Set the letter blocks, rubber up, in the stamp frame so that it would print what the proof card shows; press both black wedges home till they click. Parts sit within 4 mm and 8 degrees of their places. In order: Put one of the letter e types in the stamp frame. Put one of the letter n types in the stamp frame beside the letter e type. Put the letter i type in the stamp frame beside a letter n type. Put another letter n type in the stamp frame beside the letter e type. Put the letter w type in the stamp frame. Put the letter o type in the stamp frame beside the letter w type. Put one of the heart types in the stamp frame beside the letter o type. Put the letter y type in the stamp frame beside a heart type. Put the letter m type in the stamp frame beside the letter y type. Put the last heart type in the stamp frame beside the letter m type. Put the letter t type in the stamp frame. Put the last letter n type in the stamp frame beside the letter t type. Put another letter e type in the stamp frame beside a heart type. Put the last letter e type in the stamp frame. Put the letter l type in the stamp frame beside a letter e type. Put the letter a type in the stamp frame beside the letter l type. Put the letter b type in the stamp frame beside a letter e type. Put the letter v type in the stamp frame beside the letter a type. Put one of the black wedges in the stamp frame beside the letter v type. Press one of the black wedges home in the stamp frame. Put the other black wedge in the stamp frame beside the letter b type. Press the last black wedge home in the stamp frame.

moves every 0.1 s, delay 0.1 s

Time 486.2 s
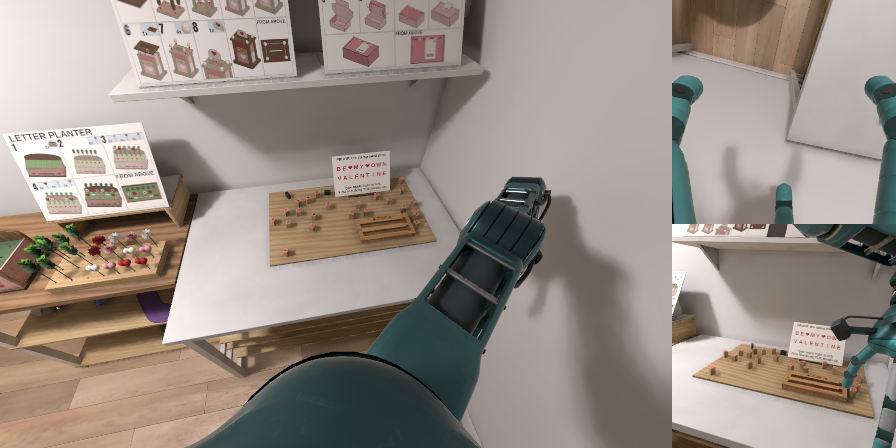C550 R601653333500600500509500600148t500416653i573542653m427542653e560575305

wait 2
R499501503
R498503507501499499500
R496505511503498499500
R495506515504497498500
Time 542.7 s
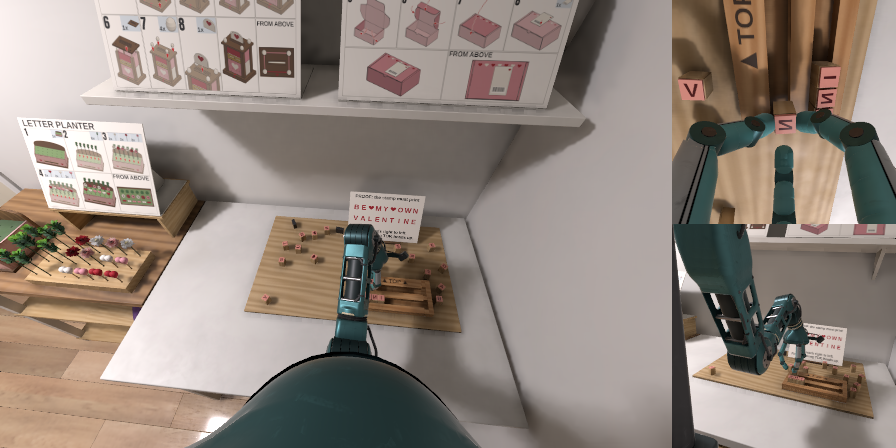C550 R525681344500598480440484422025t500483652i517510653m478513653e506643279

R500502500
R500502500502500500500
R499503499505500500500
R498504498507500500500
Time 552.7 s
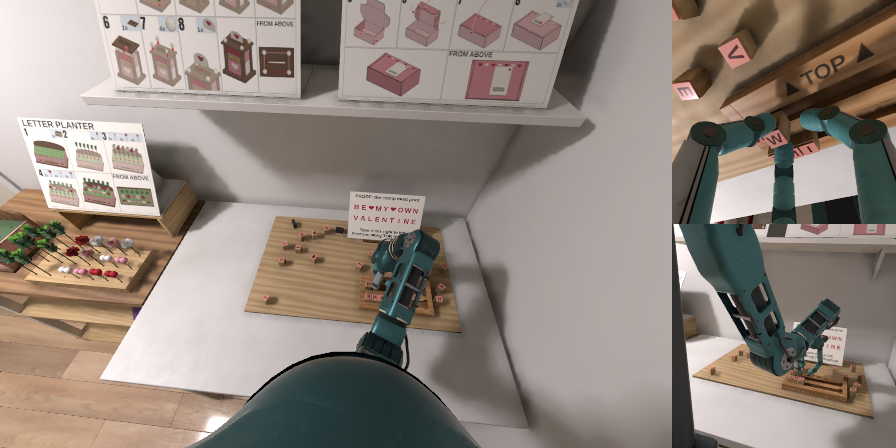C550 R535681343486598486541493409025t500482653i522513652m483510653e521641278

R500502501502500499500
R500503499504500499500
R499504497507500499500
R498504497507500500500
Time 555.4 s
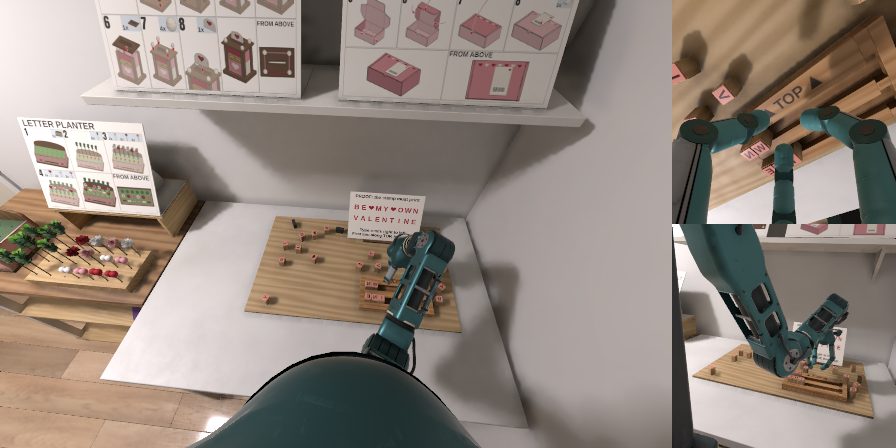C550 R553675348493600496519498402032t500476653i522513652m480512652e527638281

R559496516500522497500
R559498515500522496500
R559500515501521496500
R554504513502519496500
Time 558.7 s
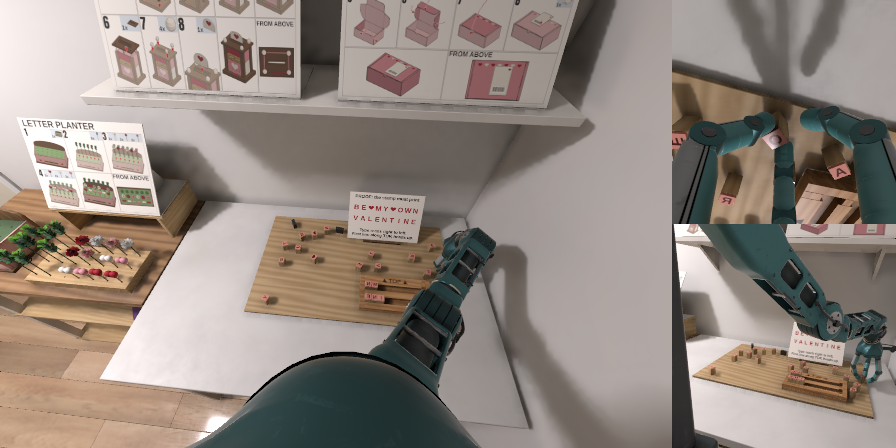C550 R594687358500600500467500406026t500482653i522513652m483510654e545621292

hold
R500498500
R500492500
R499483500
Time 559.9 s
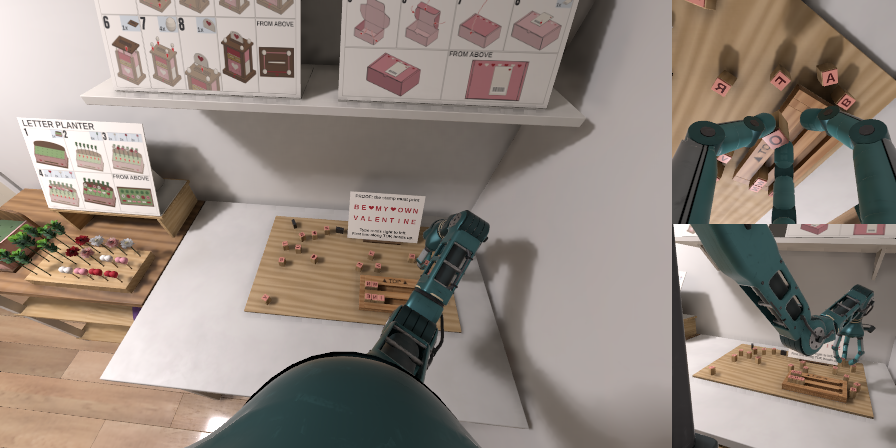C550 R566668350496599491505491401025t500482652i522513652m483510653e532632287

R443507482494475502500
R447513483494476503500
R464520489495484502500
R482524496497493501500
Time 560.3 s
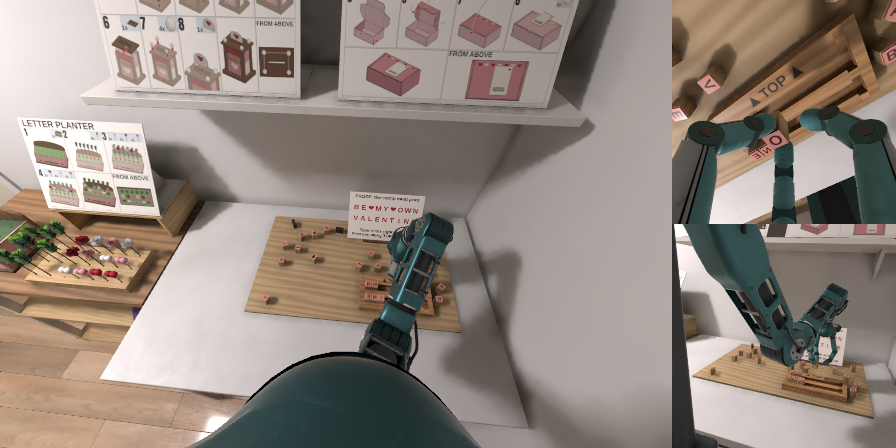C550 R543672342499598481538483409025t500482652i522513652m483510653e522638283

R494521500
R498513500500500501500
R499506500
hold
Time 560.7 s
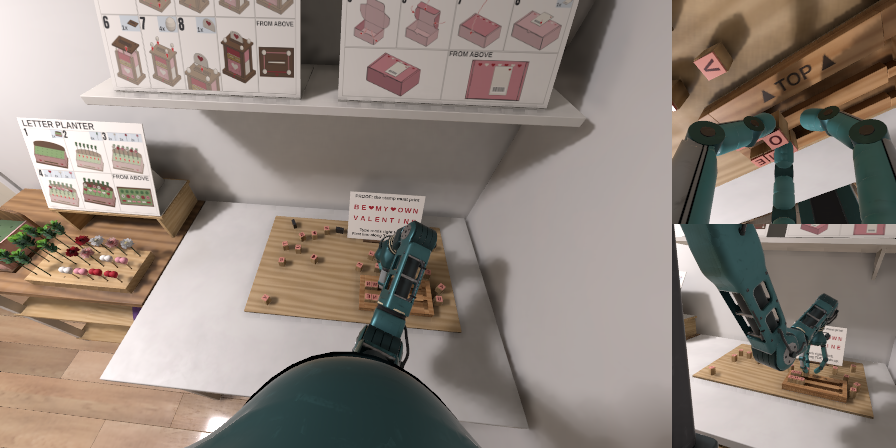C550 R540680342498598479541482411025t500482652i522513652m483510653e520639281

hold
hold
hold
R500502501499500501500
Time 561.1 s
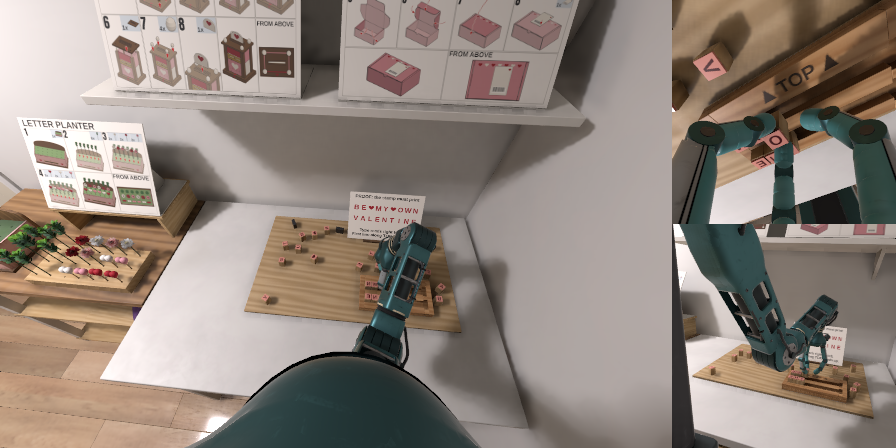C550 R540680342498598480541482411025t500482652i522513652m483510653e521640281

R499503501498501501500
R499503501
R499503500
R499503500
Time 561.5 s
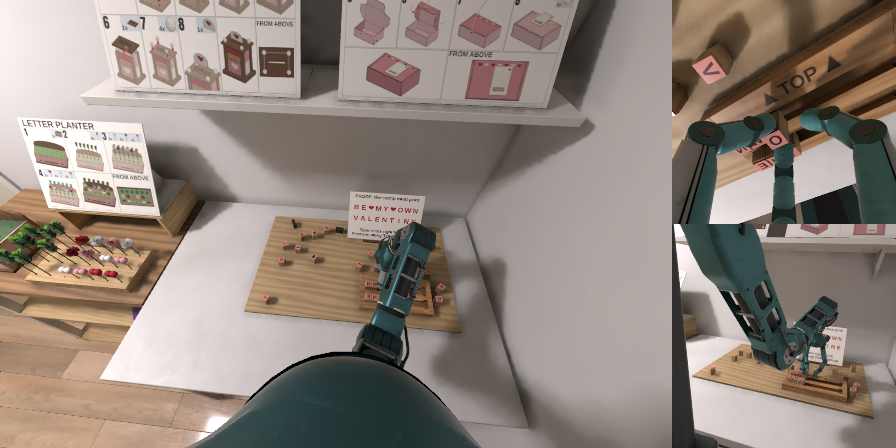C550 R540681342497597478540481411025t500482652i522513652m483510653e521639282

R499502500502500500500
R499503499505500500500
R499504497507500499500
R498505497507500499500
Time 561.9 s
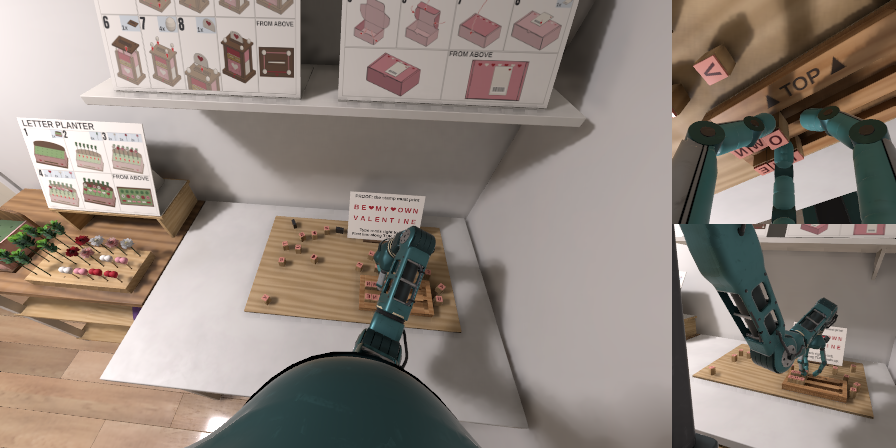C550 R539683342498599485540487409025t500482652i522513652m483510653e519641278

R497504498506500500500
R498503499
R500501500501500500500
R500500500
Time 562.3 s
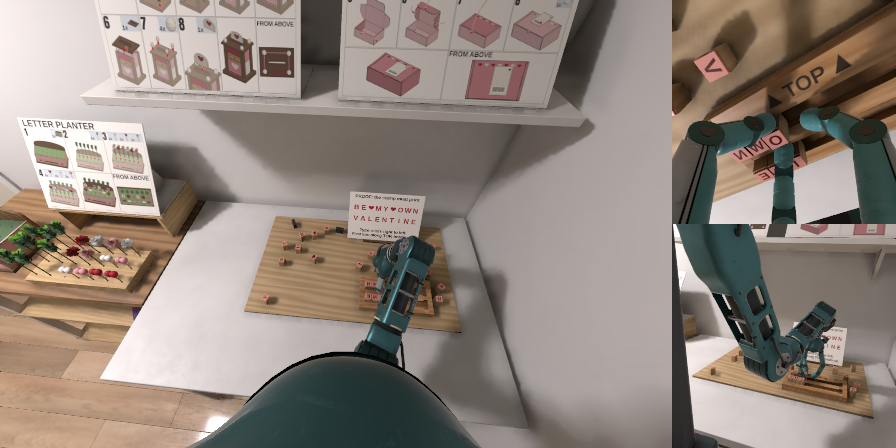C550 R539684342498599489540491409025t500482652i522513652m483510653e518643275

hold
Rt500496500m498501500
Rt500495499m497502500
Rm496502500
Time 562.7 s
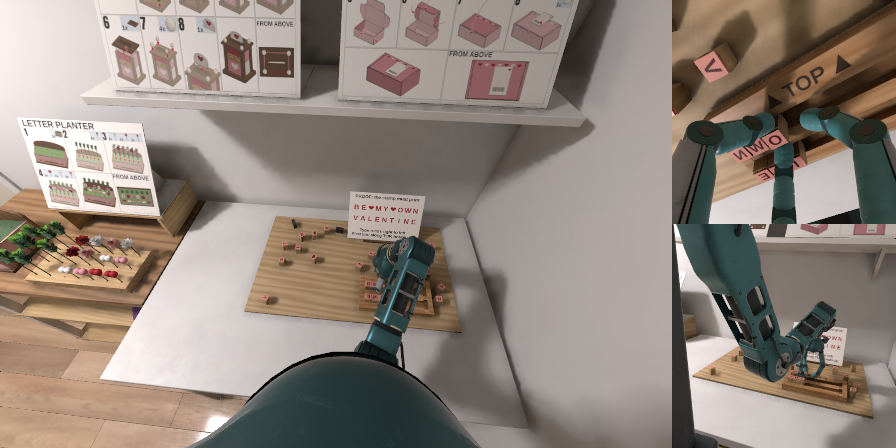C550 R539684341498599489540491409029t500478651i522513652m481511653e518643275

Rt500497500
Rt500499501m499500500
Rm500500499
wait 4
R500492500
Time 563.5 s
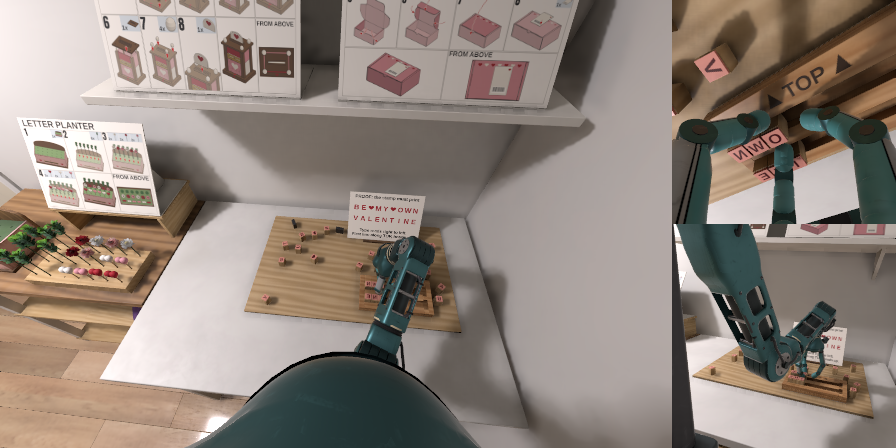C550 R539684342498599489540491409031t500477652i522513652m480512652e518643275

R497483502500498500500
R480480512501487500500
R461483523501474501500
R450488529501468501500
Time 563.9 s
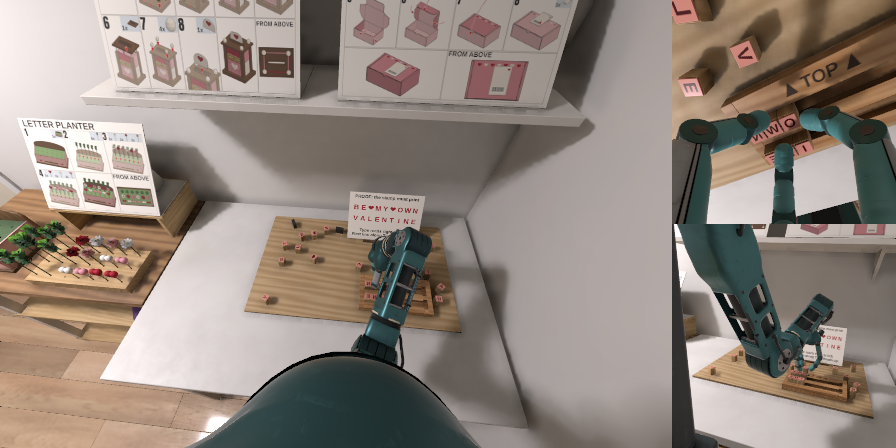C550 R530676347500600490557492418031t500477652i522513652m480512652e517641281

R446492531501467502500
R445495531502467502500
R445496530503467503500
R445498529503469503500
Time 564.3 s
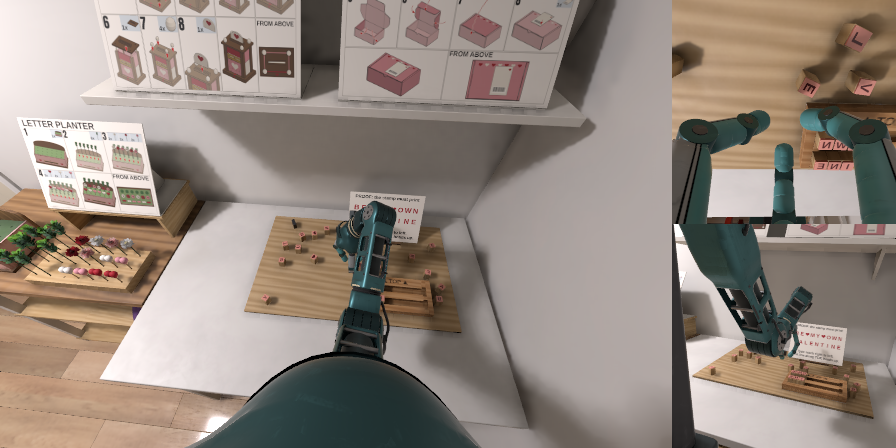C550 R507674360502600493590495456031t500477652i522513652m480512652e511634293

R445500528504472502500
R449504525505476502500
R456507521505480502500
R475509512503488502500
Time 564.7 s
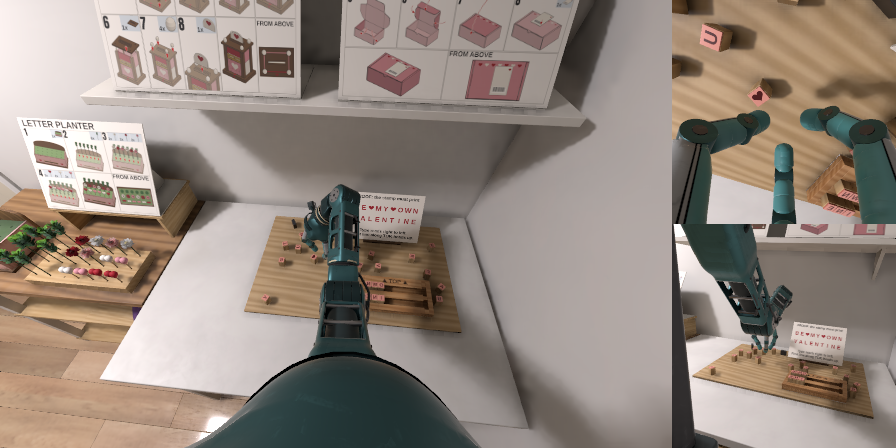C550 R485675371501600499600499491031t500477652i522513652m480512652e502625304

R492509504
hold
R502502500500500500500
hold
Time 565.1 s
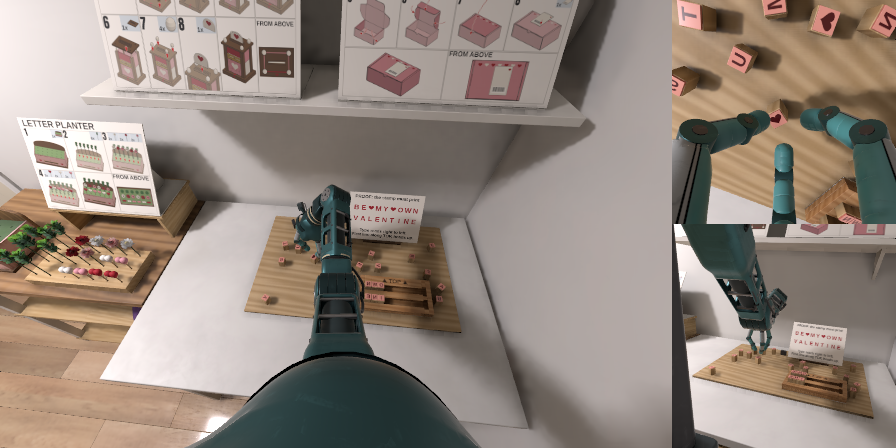C550 R483678372500600500600500495031t500477652i522513652m480512652e501624305

R500500500
R500501500t500498500m498501500
R500508499
R501515499
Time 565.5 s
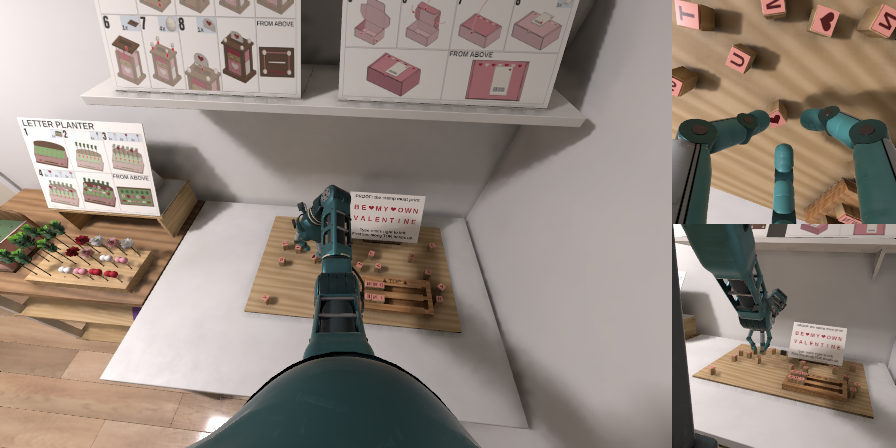C550 R483679372500600500600500495033t500475652i522513652m479512652e501624305

R501518499
R501516500
R500512501
R500507501
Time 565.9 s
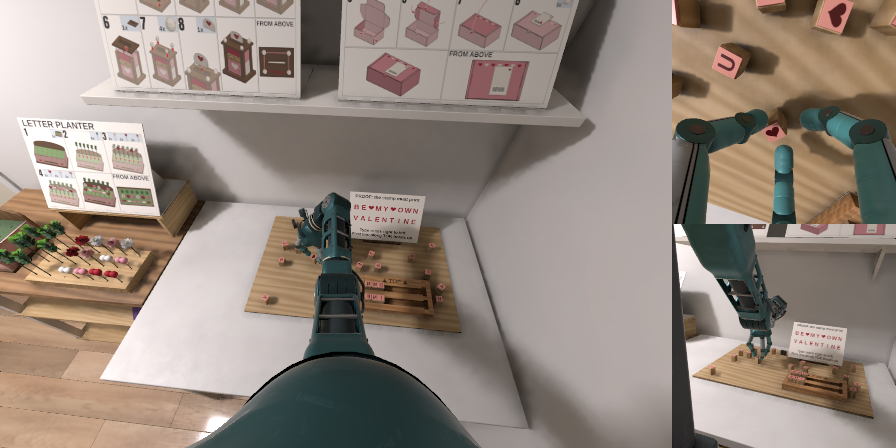C550 R483686372500600500600500495034t500475652i522513652m478513652e501624305

R500503500
hold
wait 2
Rt500504501m503498501
hold
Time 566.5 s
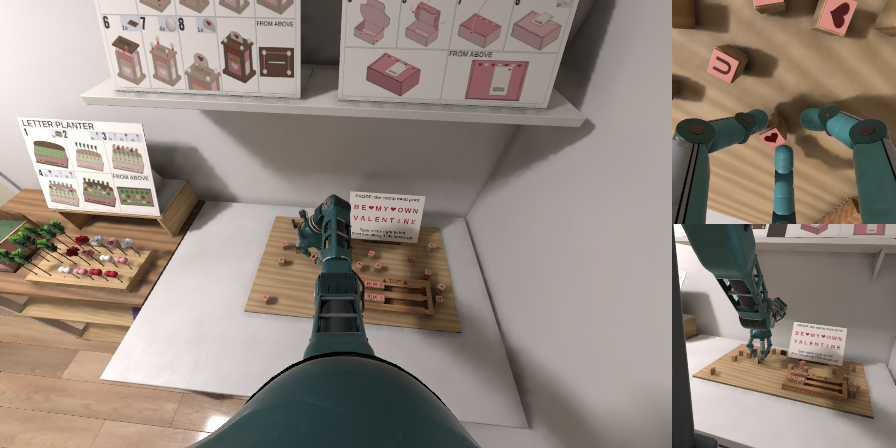C550 R483687372500600500600500495034t500475652i522513652m478513652e501624305

Rt500505500
Rt500505499m505497499
hold
Rt500502500
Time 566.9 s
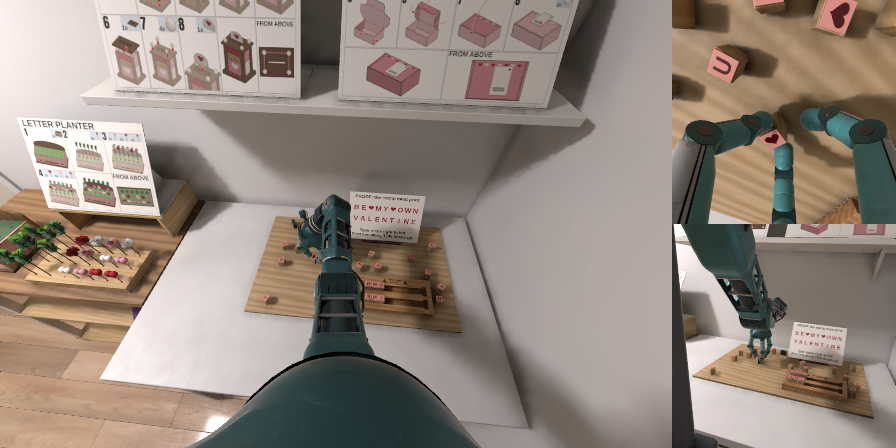C550 R483687372500600500600500495027t500481652i522513652m482510653e501624305

Rt500503500m504498499
Rt500504500m506497498
Rt500505499
Rt500506498m507496497
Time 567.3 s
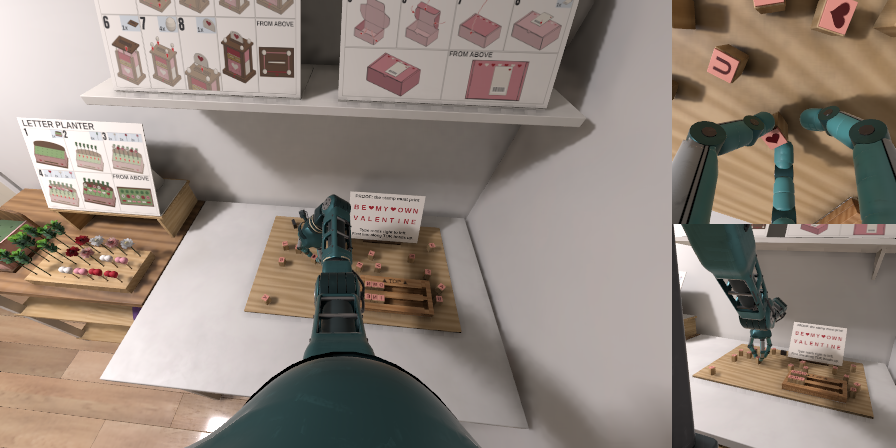C550 R483687372500600500600500495026t500481653i522513652m483510653e501624305

Rt500506497
Rt500506496
R500498500
R500492500
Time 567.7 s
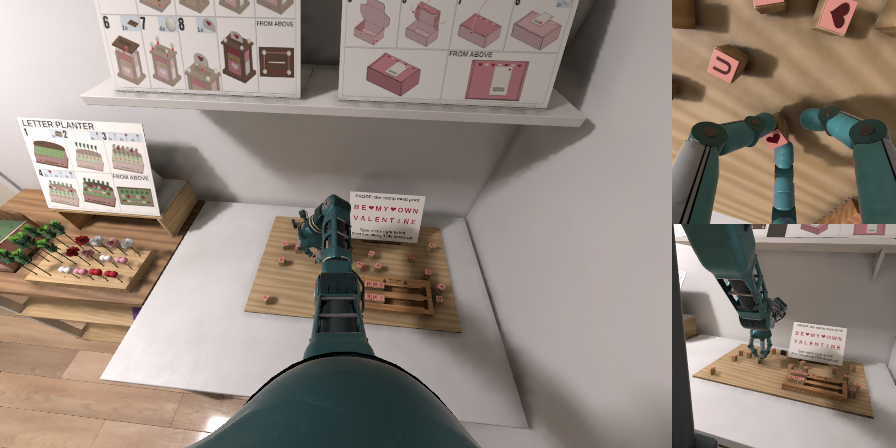C550 R483687372500600500600500495025t500482652i522513652m483510653e501624305

R501483499
R508472496499503501500
R518464493498506501500
R534467487496512500500
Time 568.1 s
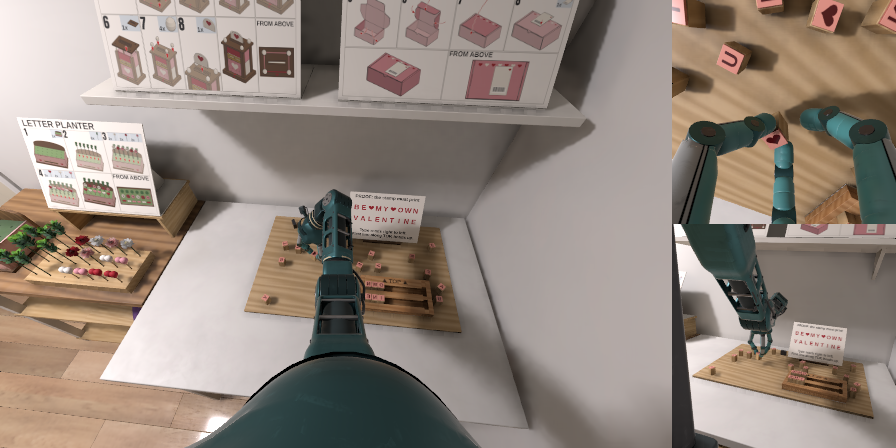C550 R487675370499600499600501491025t500482652i522513652m483510653e503625304

R547476480496518499500
R554484476496522498500
R555490475496524498500
R555495474497526498500
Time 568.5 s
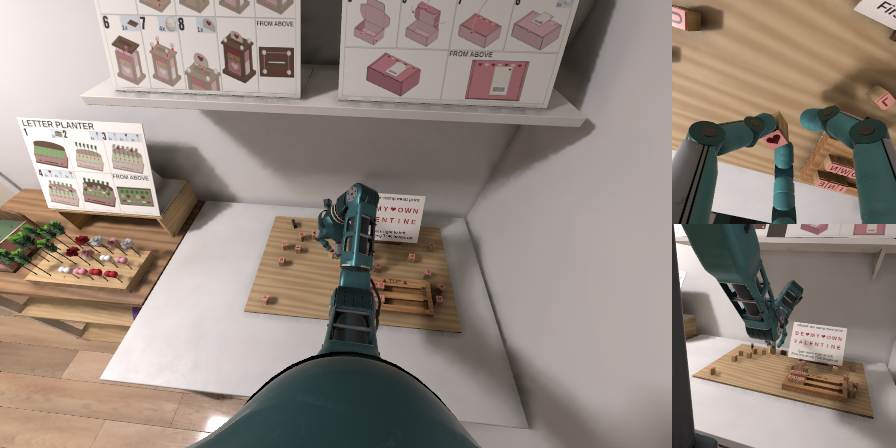C550 R506668362500600495594498466025t500482652i522513652m483510653e512631296

R555498473497527498500
R555501473497529497500
R555504473497530497500
R553509472497531497500
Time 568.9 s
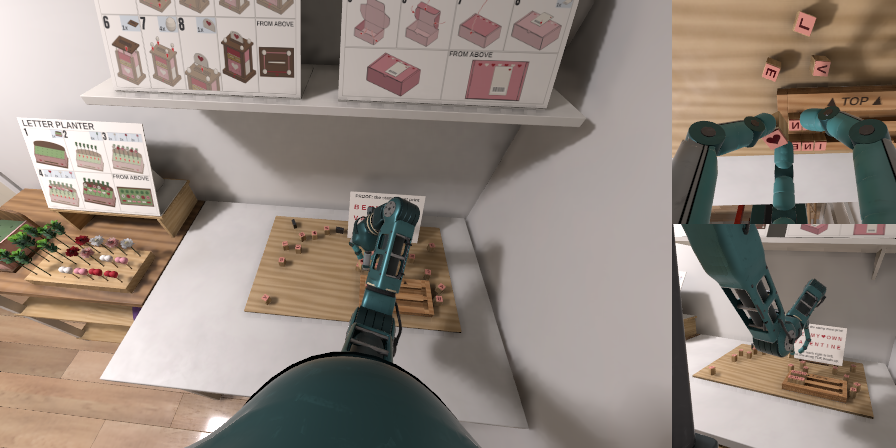C550 R530667351500600491572494430025t500482652i522513652m483510653e521637286

R548515473497530497500
R529522483498520498500
R510526493499508499500
R499521498500502499500
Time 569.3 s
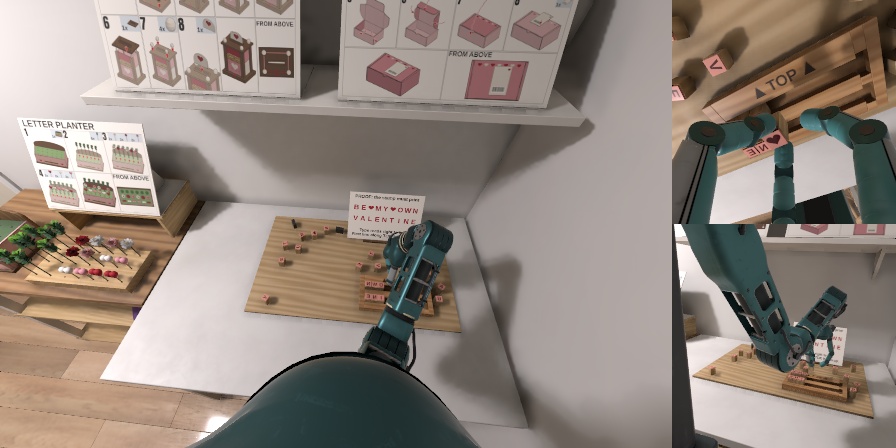C550 R546676341498599488542490410025t500482652i522513652m483510653e523640279

R498513500
R499506501
hold
hold
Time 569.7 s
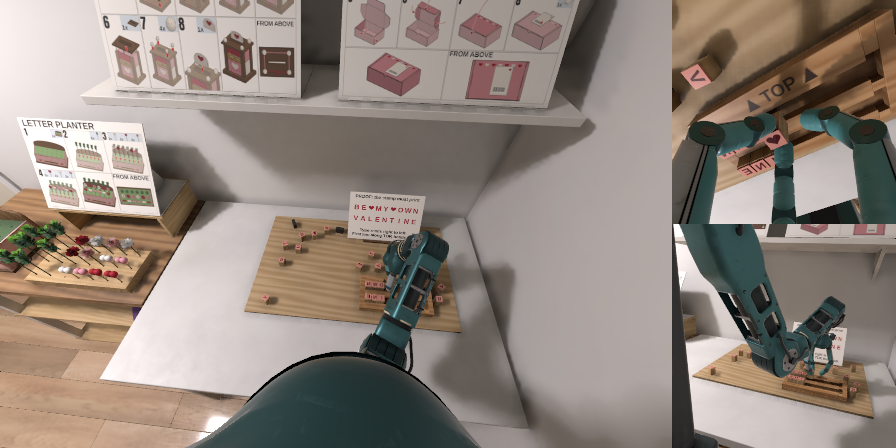C550 R546680341499599488542490410025t500482652i522513652m483510653e522641278

R499500500499500500500
R499502501496500501500
R499503502494499502500
R499503502495499501500
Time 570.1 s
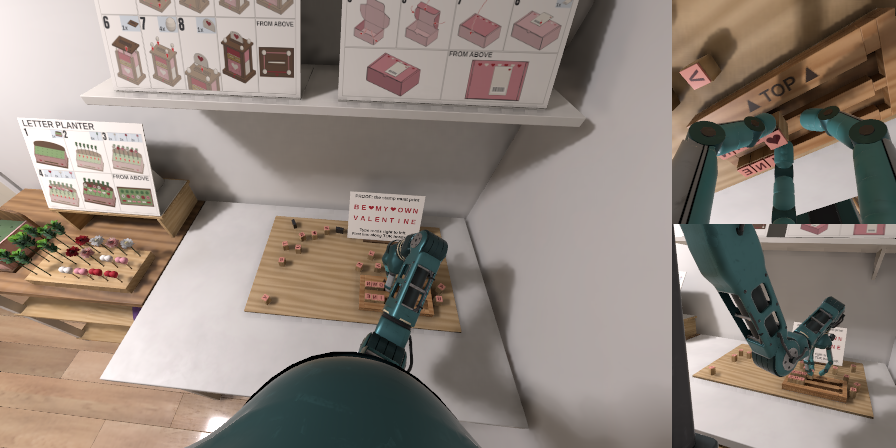C550 R545680341498599484542487410025t500482652i522513652m483510653e523640280

R500503501
R500502501501500500500
R500502500503500500500
R499503498505500500500
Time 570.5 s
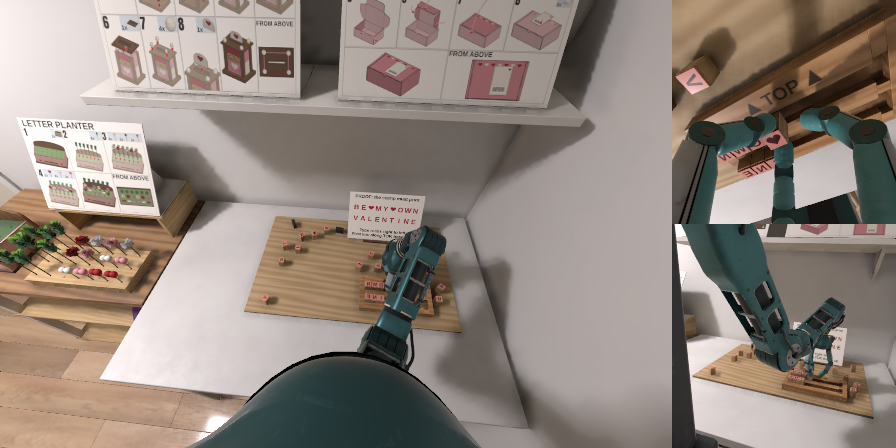C550 R545681342497598482543485411025t500482652i522513652m483510653e523639280

R498504498507500499500
R498505497507500499500
R498504498506500500500
R498503499503500500500
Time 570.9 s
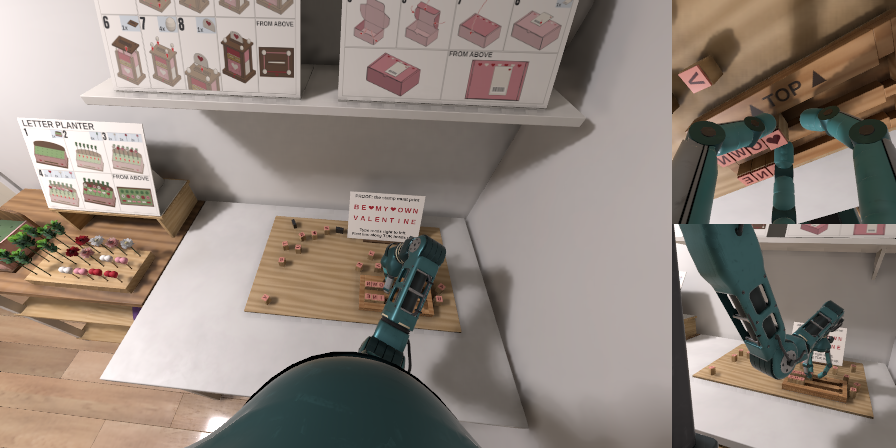C550 R544683341498600492543493410025t500482652i522513652m483510653e521643275

hold
hold
hold
Rt500495500m497501500
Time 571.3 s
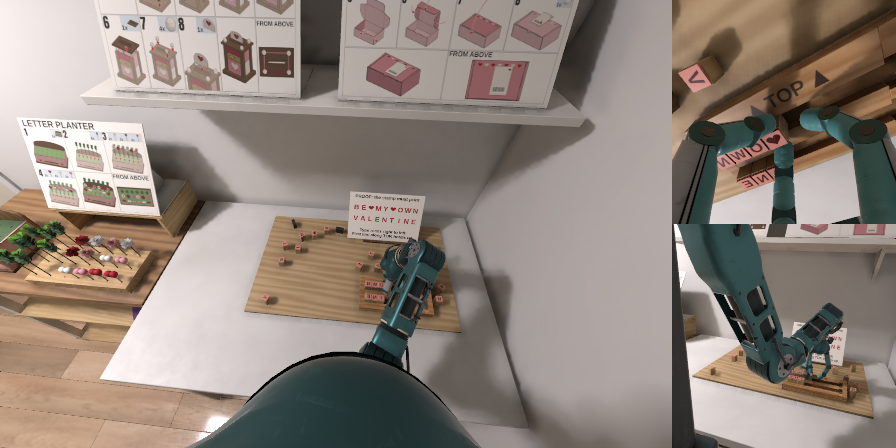C550 R544684341498600493543495410025t500482652i522513652m483510653e520643274

Rt500496499m496502500
Rt500496499
Rt500497500
Rt500498501
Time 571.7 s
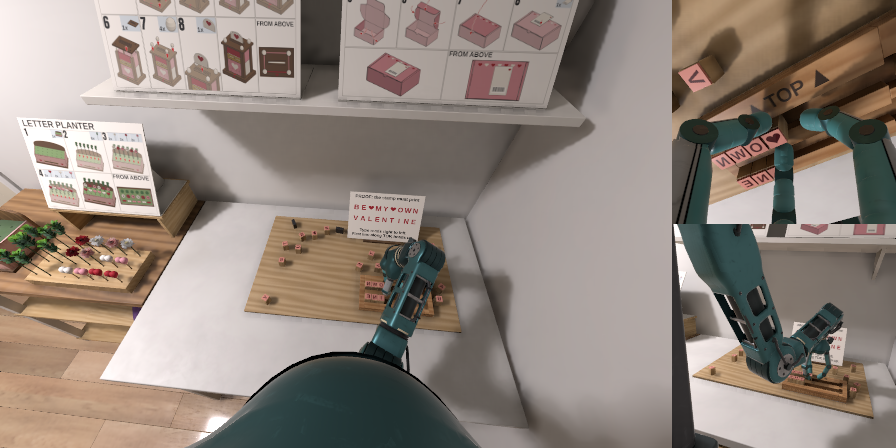C550 R544684341498600493543495410032t500477652i522513652m479512653e520643274

hold
Rt500500501
hold
Rm500500499
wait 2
R499490500
R494481500501498500500
R473479500501491500500
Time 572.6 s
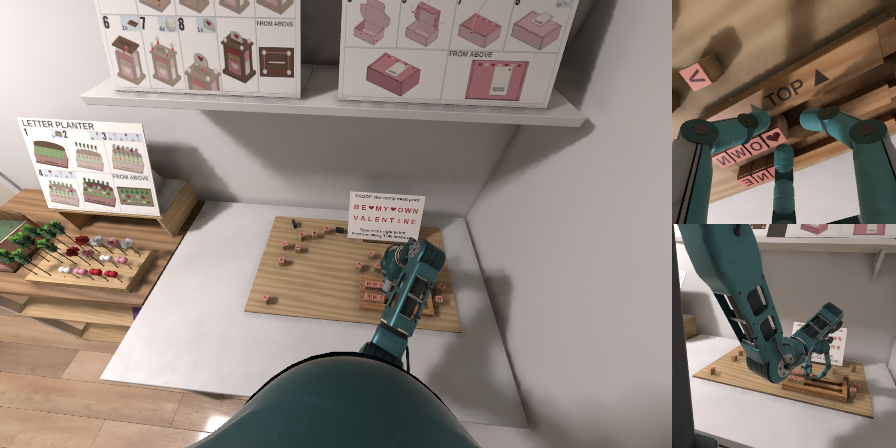C550 R544681341498600494543495410032t500477652i522513652m480512652e520643275

R450483499501483500500
R437488498501478500500
R434492498501477501500
R433495497500477501500
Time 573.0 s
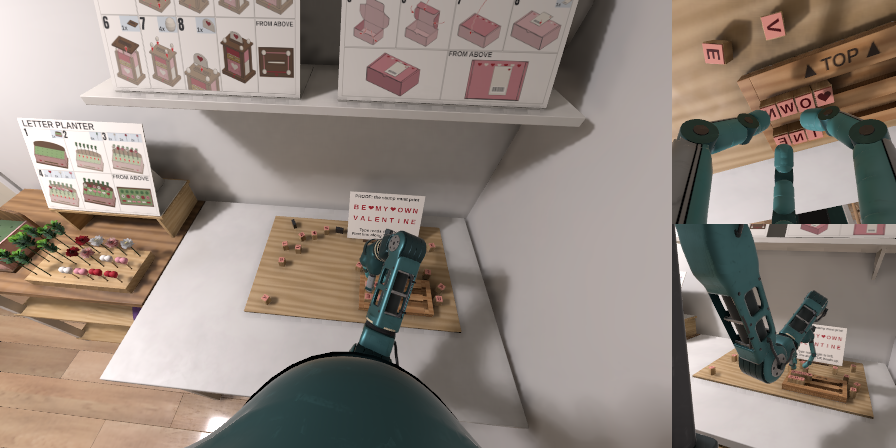C550 R522674341500600495565496424032t500477652i522513652m480512652e512645274

R434496497500477501500
R434498496501477501500
R434499496501477502500
R433499495500477502500
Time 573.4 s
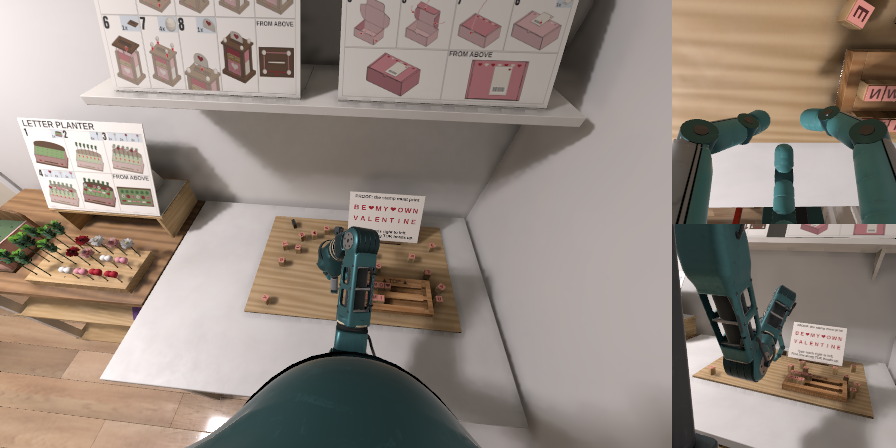C550 R490673339501600497589497454032t500477652i522513652m480512652e503645274

R434499495501478501500
R434501494501479501500
R435502493501480502500
R440505493502483502500
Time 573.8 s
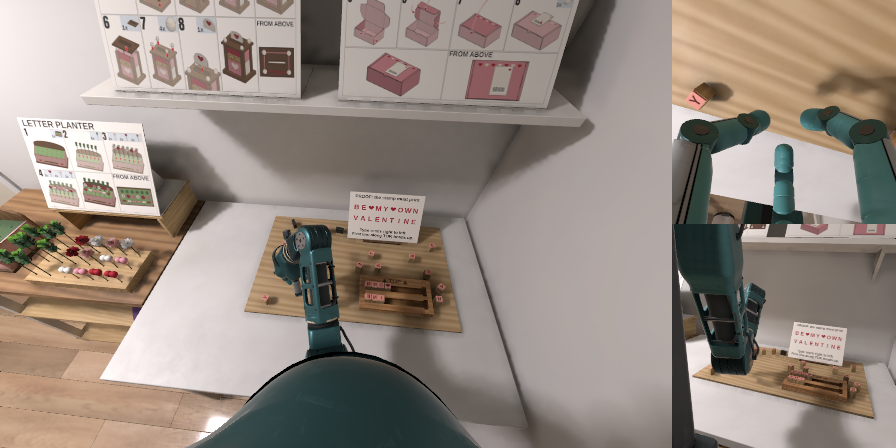C550 R465673337502600498598498481032t500477652i522513652m480512652e493644277

R449509494502486502500
R470511497501492501500
R490510500
R500507501500500501500
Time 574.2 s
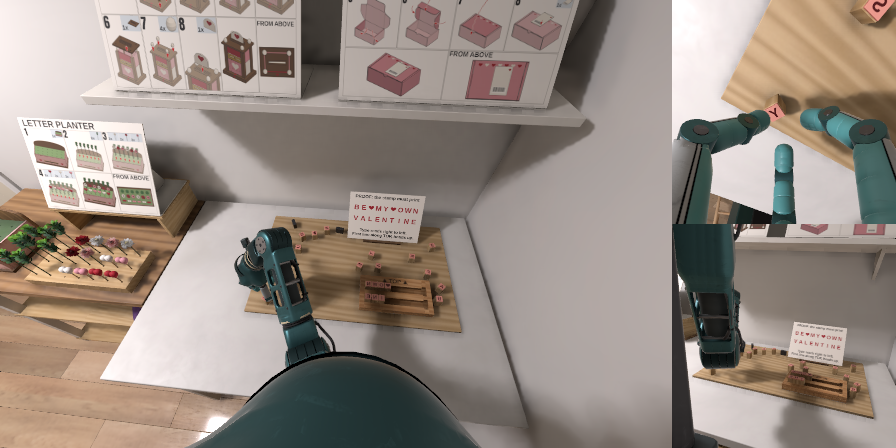C550 R447677335501600500600499498032t500477652i522513652m480512652e488643277

hold
hold
hold
R500508500t500498500m499501500
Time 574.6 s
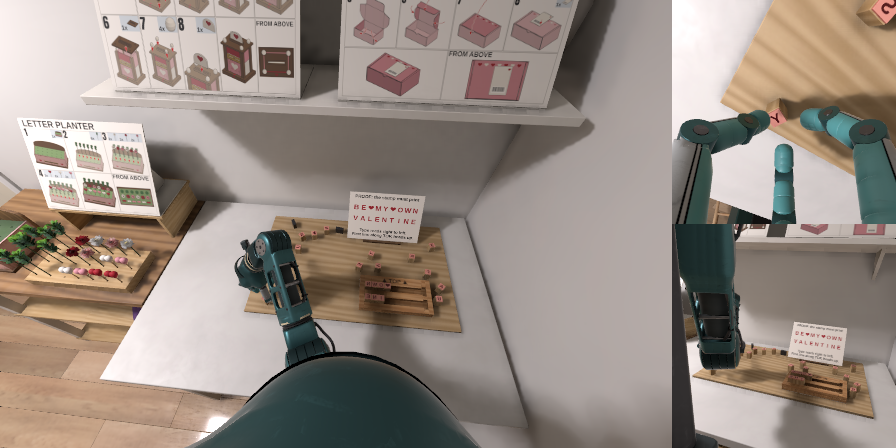C550 R447678335500600500600500498032t500477652i522513652m480512652e488643277

R501516500
R501518500
R500516501
R500512500
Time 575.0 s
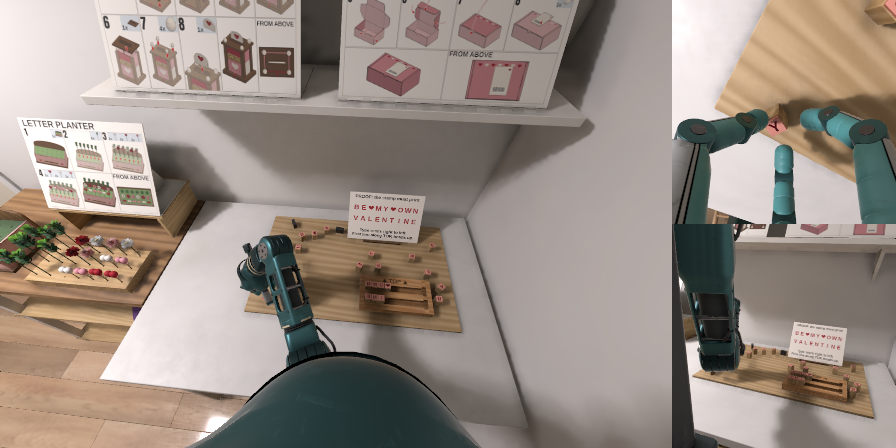C550 R448685335500600500600500498034t500475652i522513652m479512652e489644275

R500507500
R500503500
hold
hold
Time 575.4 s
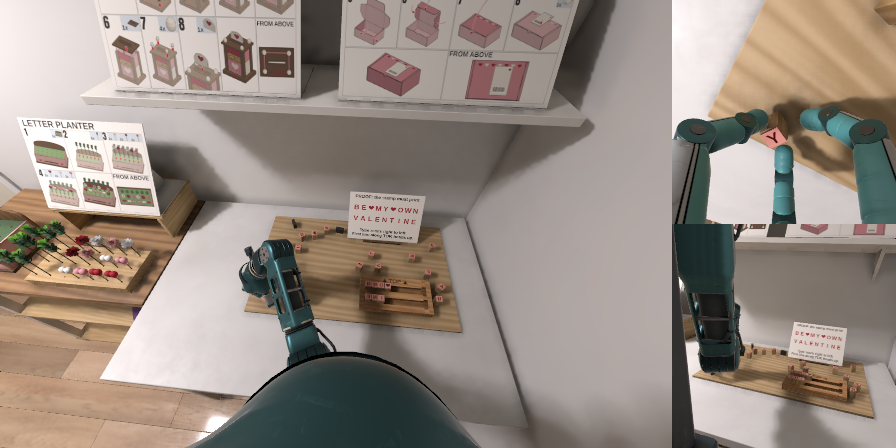C550 R448687335500600500600500498034t500475652i522513652m478512652e489644275

hold
Rt500505501m503498501
hold
Rt500506500
Rt500504499m504497499
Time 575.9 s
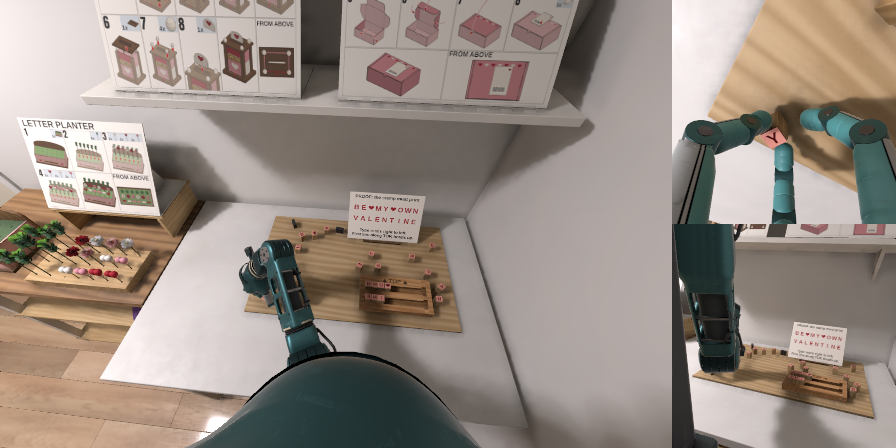C550 R448687335500600500600500498029t500480653i522513652m481511653e489644275

hold
Rm504498499
Rt500503499m505497499
Rt500504499
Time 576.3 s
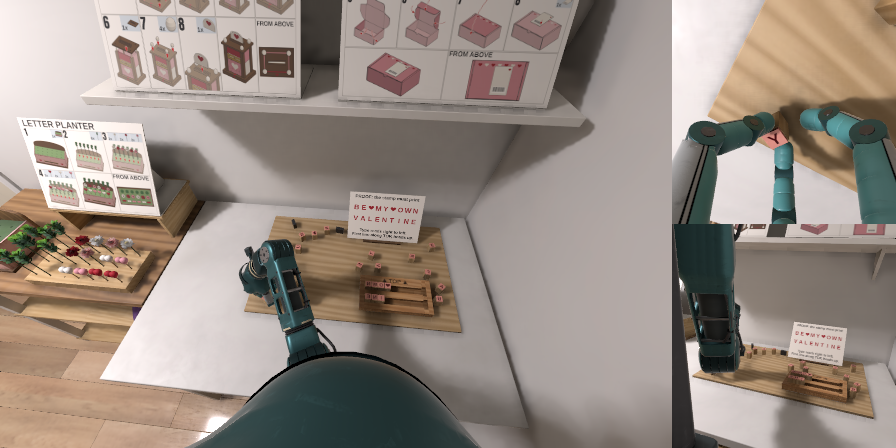C550 R448687335500600500600500498026t500481653i522513652m483510653e489644275

Rt500505498m505497498
Rt500505498m506496497
Rt500506498
hold
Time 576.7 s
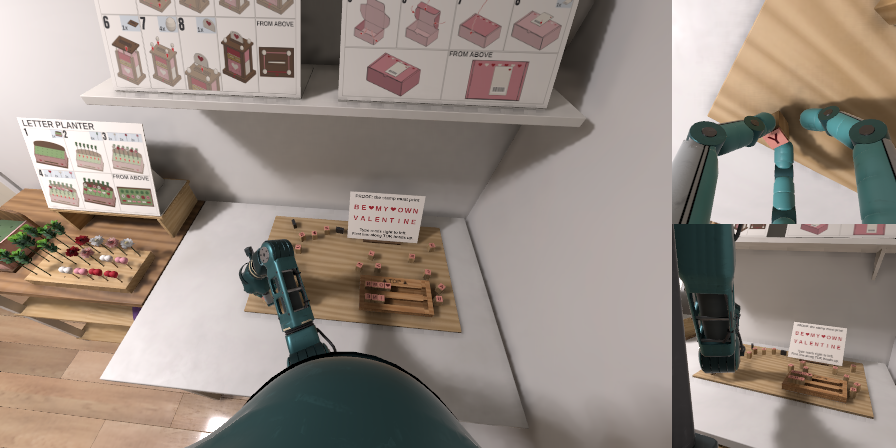C550 R448687335500600500600500498025t500482653i522513652m483510653e489644275

R500499500
R500491500
R501481500500501500500
R509468501500503501500
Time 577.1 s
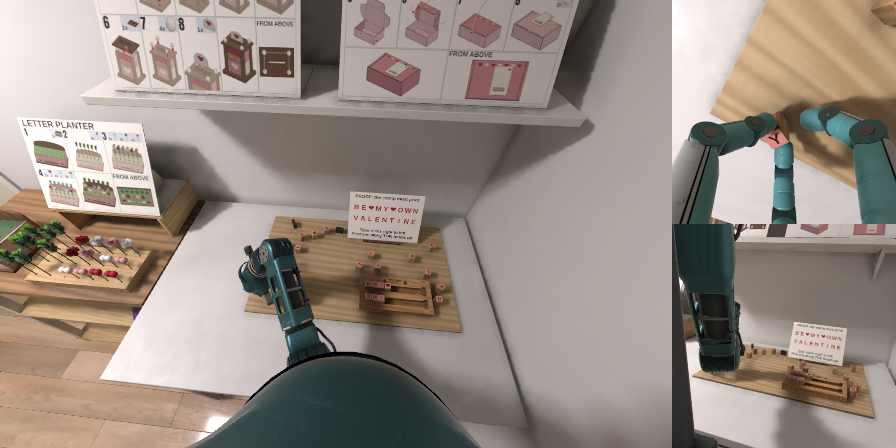C550 R448683335500600500600500497025t500482653i522513652m483510653e489644275

R521460503499505501500
R538464506499509501500
R552473507499513500500
R561482507499516499500
